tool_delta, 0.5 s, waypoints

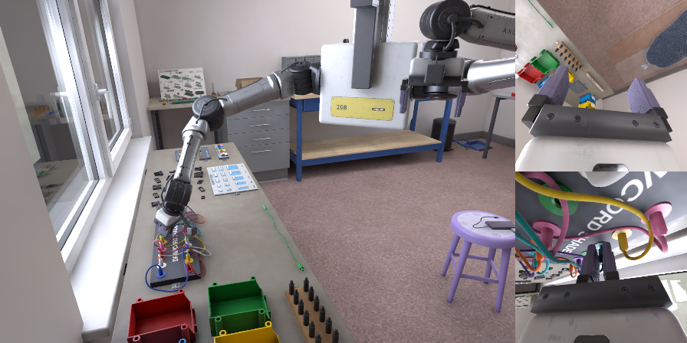R -336 587 956, -41 89 21, -45 1 -89, 10. L 367 152 706, 0 100 0, 87 0 -49, 94. Base. Camera 634, -1 37 93, 100 4 0

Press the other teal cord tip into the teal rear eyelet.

R509497512500500500490 L500500500 B500500500
